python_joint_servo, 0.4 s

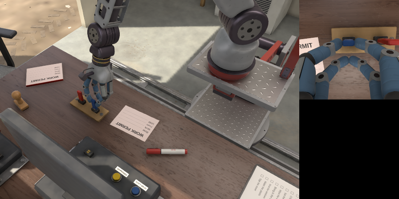R joints 45 35 124 56 15 -9, 696 -319 60, 31 0 -95, 1 -100 0, 18, tips 18 -18 146, 18 16 146, -18 6 147, -18 -8 147. Torso joints 357. Camera 1105 219 802, -53 -39 -75, -59 80 0
arm.servo_j([0.788, 0.605, 2.157, 0.974, 0.270, -0.156])
arm.gripper.move(0.018)
arm.move_thumb(0.018, -0.018, 0.146)
arm.move_index(0.018, 0.016, 0.146)
arm.move_middle(-0.018, 0.006, 0.147)
arm.move_ring(-0.018, -0.008, 0.147)
torso.move(0.357)

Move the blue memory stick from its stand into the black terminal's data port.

arm.servo_j([0.788, 0.603, 2.157, 0.970, 0.271, -0.151])
arm.gripper.move(0.000)
arm.move_thumb(0.018, 0.021, 0.121)
arm.move_index(0.018, -0.035, 0.106)
arm.move_middle(-0.018, -0.042, 0.101)
arm.move_ring(-0.018, 0.040, 0.102)
